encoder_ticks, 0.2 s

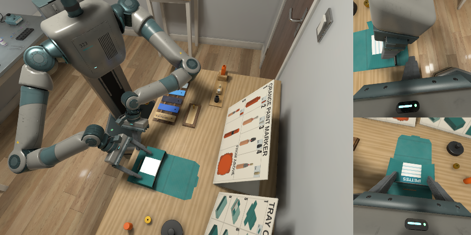R joints 43 49 -51 125 -136 73 34, 616 -199 51, 56 29 -78, 47 -88 1, 108. L joints 65 8 -85 111 -134 80 37, 514 -164 17, 30 -37 -88, -87 -48 -9, 0. Torso joints 642. Base. Camera 975 -212 867, -44 30 -84, 69 72 -10
2541,2610,1467,3469,503,2883,2436,108,2791,2140,1083,3308,524,2963,2467,0,642,0,0,2048

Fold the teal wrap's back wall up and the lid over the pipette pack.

2539,2609,1462,3456,513,2877,2424,108,2814,2116,1044,3327,452,3022,2489,0,641,0,0,2048
